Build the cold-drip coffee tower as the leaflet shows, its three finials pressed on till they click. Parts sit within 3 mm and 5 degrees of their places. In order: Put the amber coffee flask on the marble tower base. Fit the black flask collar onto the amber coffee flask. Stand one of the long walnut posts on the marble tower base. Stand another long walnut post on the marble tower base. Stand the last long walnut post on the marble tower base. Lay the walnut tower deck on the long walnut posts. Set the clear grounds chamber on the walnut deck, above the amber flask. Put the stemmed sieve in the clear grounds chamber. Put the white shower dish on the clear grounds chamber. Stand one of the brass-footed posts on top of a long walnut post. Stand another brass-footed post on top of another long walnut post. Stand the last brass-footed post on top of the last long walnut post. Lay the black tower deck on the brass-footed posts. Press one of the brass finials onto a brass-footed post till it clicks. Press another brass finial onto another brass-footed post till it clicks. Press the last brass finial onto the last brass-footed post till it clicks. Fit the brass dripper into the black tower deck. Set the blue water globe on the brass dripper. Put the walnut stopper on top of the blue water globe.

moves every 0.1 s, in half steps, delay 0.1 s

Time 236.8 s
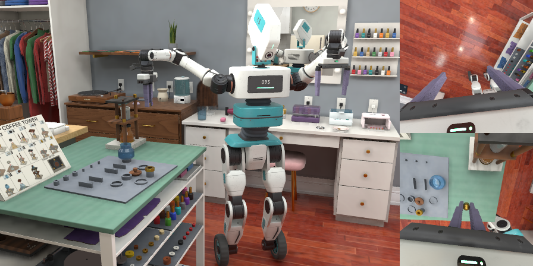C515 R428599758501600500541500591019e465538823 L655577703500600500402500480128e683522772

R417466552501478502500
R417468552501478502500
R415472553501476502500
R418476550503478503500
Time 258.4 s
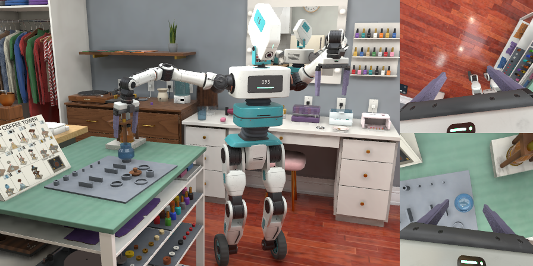C515 R403632723488599511564499577106e451556779 L655577703500600500402500480128e683522772

R500522494
R499510498
hold
hold
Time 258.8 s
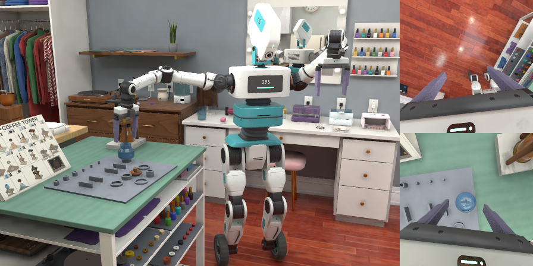C515 R403636721489599510563500578106e451560778 L655577703500600500402500480128e683522772

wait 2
R500514500
R500528500
R500544500
R499554498
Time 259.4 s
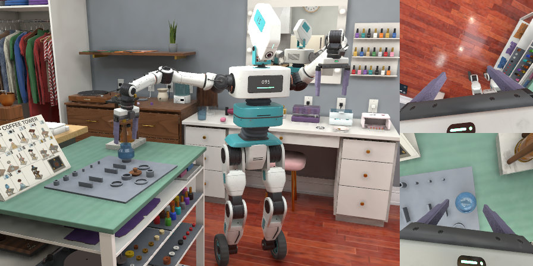C515 R403639721489599510563500578106e451561777 L655577703500600500402500480128e683522772

R498556501
R500554500
R500546500
R500538500
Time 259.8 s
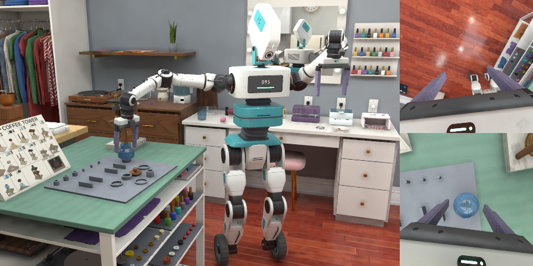C515 R403650721489599510563500578106e450565776 L655577703500600500402500480128e683522772

R500526500
R500518500
hold
hold
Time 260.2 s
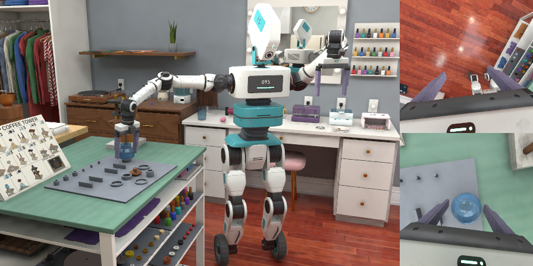C515 R403657721489599510563500578106e450568774 L655577703500600500402500480128e683522772

R500500500
hold
R500500500500500500469
hold
hold
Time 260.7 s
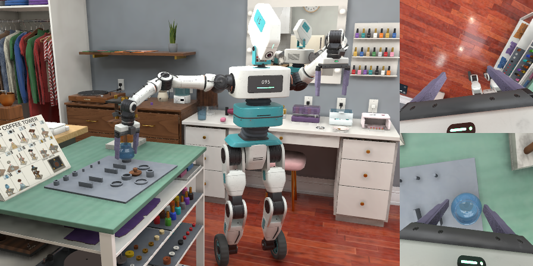C515 R403658721489599510563500578105e450568774 L655577703500600500402500480128e683522772

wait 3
R500500500500500500492
hold
hold
R500486500
R500468500
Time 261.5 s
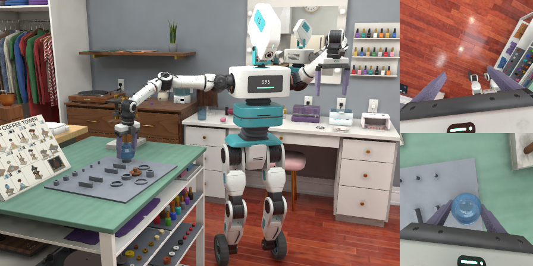C515 R403658721489599510563500578083e450568774 L655577703500600500402500480128e683522772

R500450500
R500436500
R499416504
R499402511
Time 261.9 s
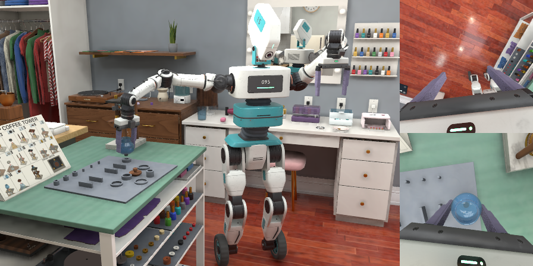C515 R403650721488599510563500578083e450564776 L655577703500600500402500480128e683522772

R497398522
R495400534
R494404544
R492408551e515448537
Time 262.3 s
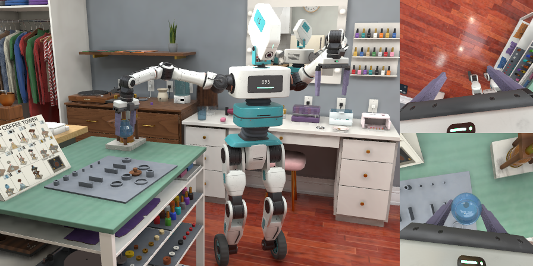C515 R402626725488599509563500578083e452554782 L655577703500600500402500480128e683522772

R491414558e518450538
R490416563
R489420567
R489424572
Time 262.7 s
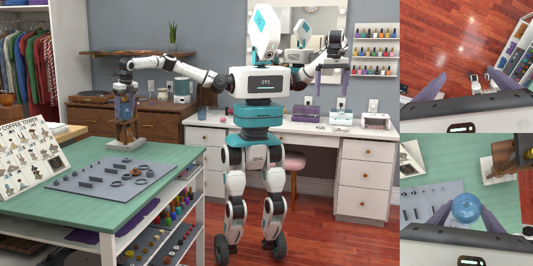C515 R400606738488599509563500578083e455543791 L655577703500600500402500480128e683522772

R488428576
R487430579500498500500
R488434582
R487440585
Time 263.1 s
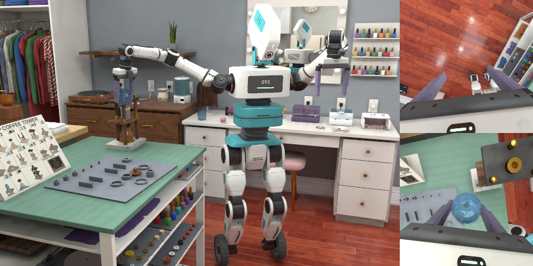C515 R397590755489599509562500578083e458537800 L655577703500600500402500480128e683522772

R486444587
R485448590
R484456594e517486524
R485468596e514490523
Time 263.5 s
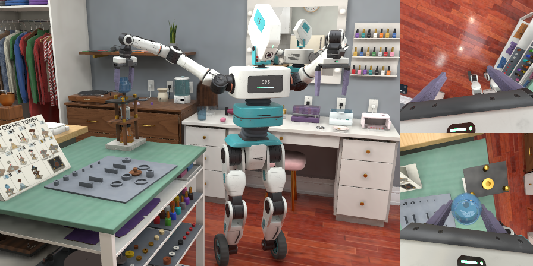C515 R394577774489599508562501579083e462534808 L655577703500600500402500480128e683522772

R485486592e508502529
R485506586e505510534
R489528561502498499500
R495542534
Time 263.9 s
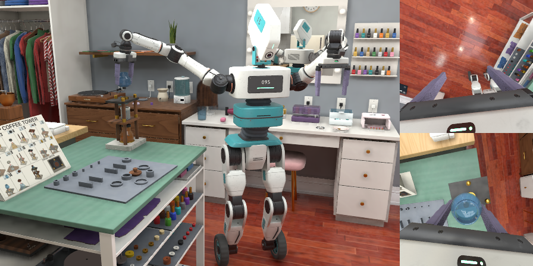C515 R391574795489599508562500579083e464534815 L655577703500600500402500480128e683522772

R498538513
R501524502
R500510500
hold
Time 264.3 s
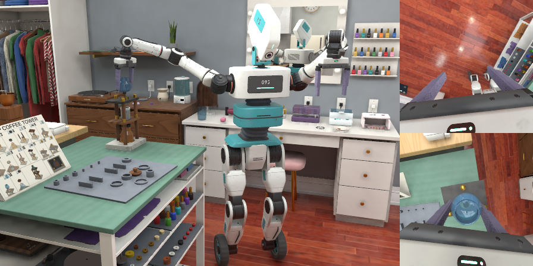C515 R390582799489599509561500579083e464538820 L655577703500600500402500480128e683522772

hold
hold
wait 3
R500506500
R499514498
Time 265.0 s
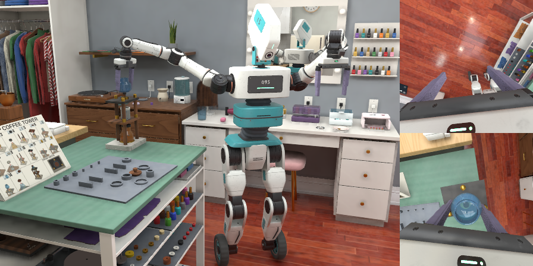C515 R390583799489599509561500579083e464538820 L655577703500600500402500480128e683522772

R499514498
R500512500
R501510502
R500510500
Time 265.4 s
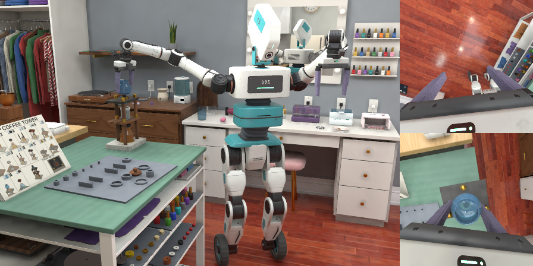C515 R389586799489599509561500579083e464540822 L655577703500600500402500480128e683522772

R502510499
R502510499
R500508500
R500508500
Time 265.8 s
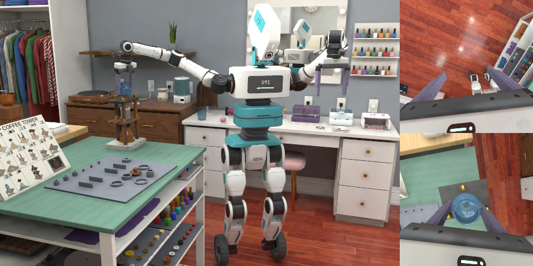C515 R390588799489599509561500579083e464541823 L655577703500600500402500480128e683522772

hold
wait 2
R500500500500500500511
hold
hold
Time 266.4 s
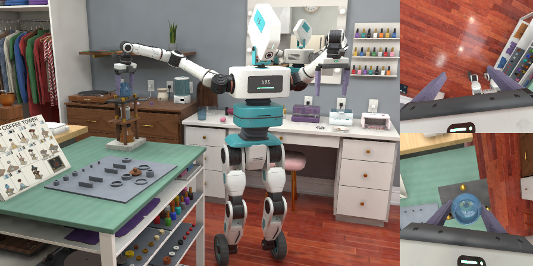C515 R390589799489599509561500579083e464541823 L655577703500600500402500480128e683522772

hold
hold
hold
R500484500
R500464500
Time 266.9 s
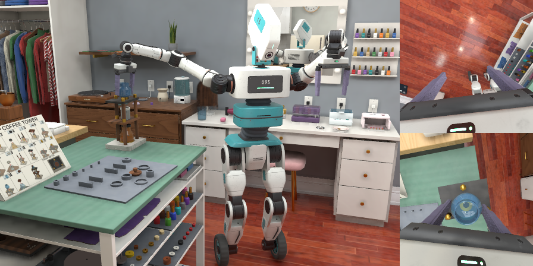C515 R390589799489599509561500579094e463541823 L655577703500600500402500480128e683522772

R502442499
R502422499
R499414498
R497420491501498502500
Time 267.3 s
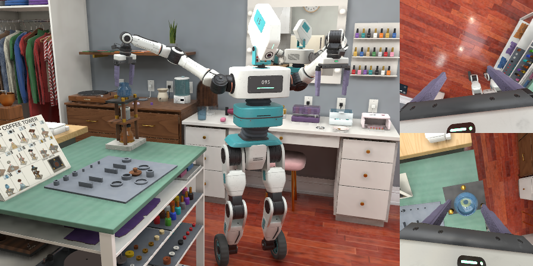C515 R390574799489599509561500579094e463536817 L655577703500600500402500480128e683522772

R493442467503490503500
R489466443503482503500
R484492419504474505500
R484512404505470507500e498494471
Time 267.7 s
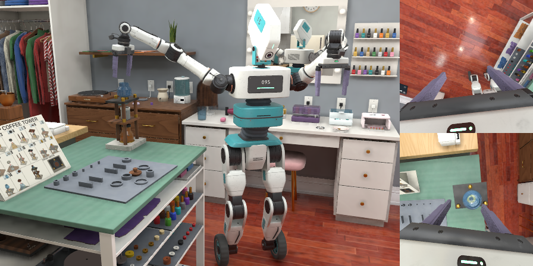C515 R388563790486599509553500585094e462531802 L655577703500600500402500480128e683522772

R489526400503470508500e499496484
R494534403502470506500e498502488
R496540404502470506500e494508489
R498544403500472506500e494510489
